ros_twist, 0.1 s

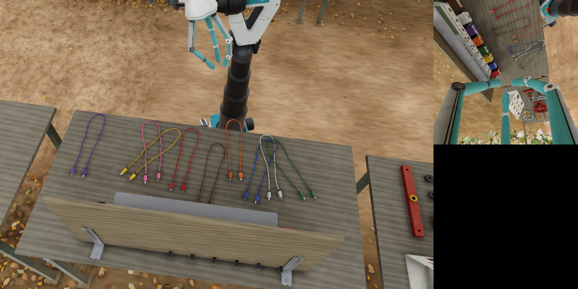R 506 -272 725, 29 26 -92, -32 93 16, 24, tips 0 -18 200, 16 9 200, -16 9 200. Base. Camera 1186 -473 1426, -50 16 -85, 23 97 5

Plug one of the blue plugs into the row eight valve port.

twist: {linear: {x: 0.066, y: -0.087, z: -0.053}, angular: {x: 0.37, y: -0.85, z: 0.44}}
gripper: {position: 0.025}
thumb: {thumb_x: 0.000, thumb_y: 0.000, thumb_z: 0.000}
index: {index_x: 0.000, index_y: 0.000, index_z: 0.000}
middle: {middle_x: 0.000, middle_y: 0.000, middle_z: 0.000}
cmd_vel: {linear: {x: 0.000, y: 0.000}, angular: {z: 0.00}}
